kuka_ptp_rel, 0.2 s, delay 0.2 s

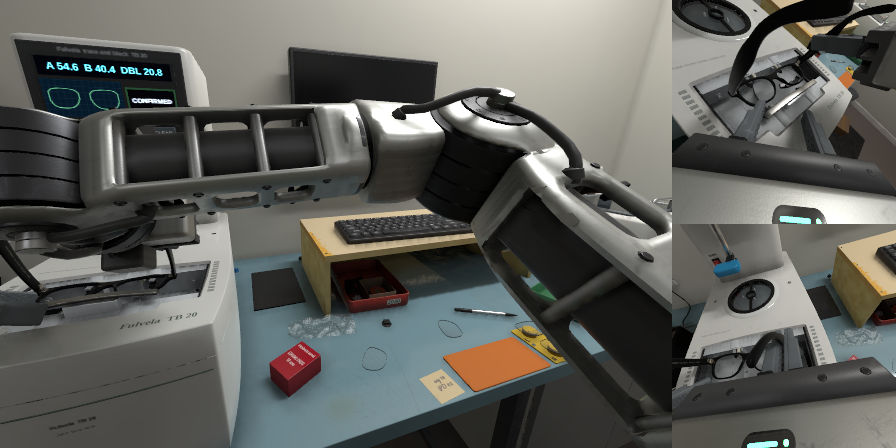R joints 121 2 -94 92 -119 90 93, 514 63 259, 86 -6 -50, -6 -100 2, 3. L joints 49 48 -10 112 -86 83 -4, 467 189 218, 44 -75 -50, -81 -57 15, 52. Torso joints 364. Base. Head -20 17. Camera 129 -32 383, 90 -33 -29, -34 -94 0

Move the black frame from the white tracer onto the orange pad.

R: PTP_REL {A1 2.12, A2 -0.42, A3 2.11, A4 -3.94, A5 2.05, A6 0.37, A7 -4.25}
R: GRIP(0.0)
L: GRIP(51.0)
